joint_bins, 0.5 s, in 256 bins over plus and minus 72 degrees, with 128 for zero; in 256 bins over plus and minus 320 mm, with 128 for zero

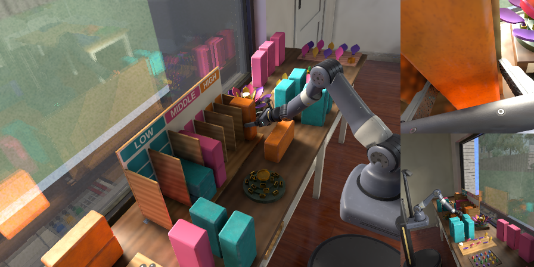R joints 22 58 81 135 30 31, 715 -182 131, 90 1 -43, 2 -100 0, 89. Torso joints 576. Base. Camera 59 1001 1094, 53 -61 -60, -82 -56 -16

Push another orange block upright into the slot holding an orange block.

134 116 147 126 136 123 207 128 128 128 128
